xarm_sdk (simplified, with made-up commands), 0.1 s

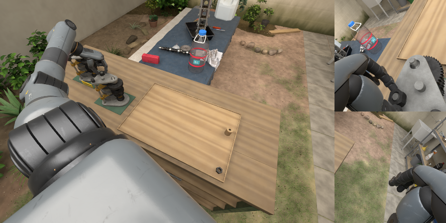R 487 -380 331, 0 0 -100, 100 0 0, 96, tips 17 -13 122, 29 106 123, 6 107 125, -18 107 121. L 332 757 209, 0 -1 -100, -94 35 -1, 12, tips 17 -25 124, 25 -64 125, 6 -44 65, -13 -42 58. Base. Head 43 54. Camera 105 50 721, 43 40 -81, 68 -73 0
right.set_servo_cartesian([487.2, -380.4, 331.0, -180.0, 0.0, 90.0])
right.set_gripper_position(850)
right.move_thumb(16.8, -12.7, 121.9)
right.move_index(29.1, 106.0, 123.5)
right.move_middle(5.6, 107.0, 124.6)
right.move_ring(-18.0, 106.8, 121.1)
left.set_servo_cartesian([331.6, 757.1, 208.6, -179.6, -0.5, -110.3])
left.set_gripper_position(109)
left.move_thumb(16.6, -25.3, 123.6)
left.move_index(25.1, -64.4, 125.4)
left.move_middle(5.6, -43.9, 65.3)
left.move_ring(-13.4, -41.6, 57.9)
base.move(0.0, 0.0, 0.0)
head.move(43.1, 53.9)

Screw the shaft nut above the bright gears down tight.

right.set_servo_cartesian([486.2, -380.4, 331.4, -180.0, 0.0, 90.1])
left.set_servo_cartesian([330.4, 758.0, 207.7, -179.6, -0.6, -101.1])
left.set_gripper_position(126)
left.move_thumb(16.6, -23.5, 123.6)
left.move_index(25.1, -65.8, 124.7)
left.move_middle(5.6, -44.0, 66.4)
left.move_ring(-13.4, -41.6, 58.5)
